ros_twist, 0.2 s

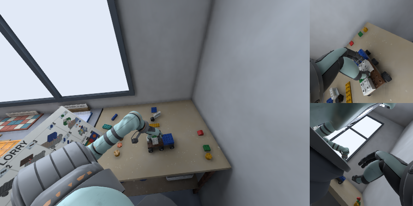R 197 -102 157, 29 82 -50, 17 47 87, 35, tips 13 16 104, 18 63 106, 4 64 105. L 338 290 83, 0 1 -100, -75 66 1, 27, tips 14 -19 104, 20 -58 105, 5 -59 105. Base. Head 40 35. Camera 102 57 622, 58 53 -63, 64 -77 -5

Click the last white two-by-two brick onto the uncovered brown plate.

right_twist: {linear: {x: 0.000, y: 0.000, z: 0.000}, angular: {x: 0.00, y: 0.00, z: 0.00}}
right_gripper: {position: 0.035}
right_thumb: {thumb_x: 0.000, thumb_y: 0.000, thumb_z: 0.000}
right_index: {index_x: 0.000, index_y: 0.000, index_z: 0.000}
right_middle: {middle_x: 0.000, middle_y: 0.000, middle_z: 0.000}
left_twist: {linear: {x: 0.008, y: -0.001, z: -0.012}, angular: {x: -0.08, y: -0.01, z: -0.04}}
left_gripper: {position: 0.012}
left_thumb: {thumb_x: 0.000, thumb_y: 0.000, thumb_z: 0.000}
left_index: {index_x: 0.000, index_y: 0.000, index_z: 0.000}
left_middle: {middle_x: 0.000, middle_y: 0.000, middle_z: 0.000}
cmd_vel: {linear: {x: 0.000, y: 0.000}, angular: {z: 0.00}}
head: {pan: 0.00, tilt: 0.00}
